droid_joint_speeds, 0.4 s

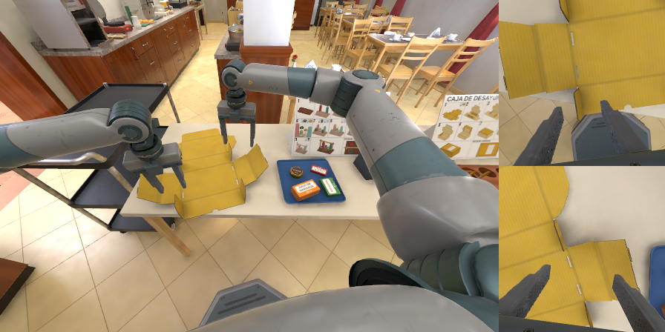R joints 91 26 -89 87 -89 91 -95, 666 -122 152, -1 0 -100, -42 -91 0, 100. L joints 89 37 -88 123 87 -92 88, 510 139 145, 7 1 -100, 3 -100 -1, 60. Torso joints 643. Base. Head -15 48. Camera 132 -21 606, 64 -18 -74, -27 -96 0

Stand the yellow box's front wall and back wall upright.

[-0.04, -0.20, -0.02, -0.39, -0.04, -0.03, 0.48, 0.24, -0.07, -0.37, -0.07, 0.30, -0.17, -0.06, 0.67, 0.68, 0.000, 0.000, 0.000, 0.000, 0.00, 0.00]
